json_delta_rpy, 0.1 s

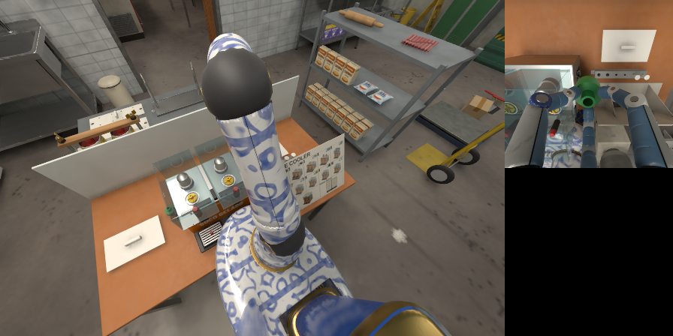R 486 -99 365, -1 0 -100, -50 -87 0, 31, tips 0 -22 147, 20 12 147, -21 12 147. Base. Camera 1 116 879, 47 -27 -84, -49 -87 0

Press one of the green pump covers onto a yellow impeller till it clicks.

{"arm": {"position": {"x": -11.4, "y": 11.1, "z": 18.9}, "rotation": {"roll": -0.1, "pitch": 0.6, "yaw": 0.0}, "grip": 0.11}}
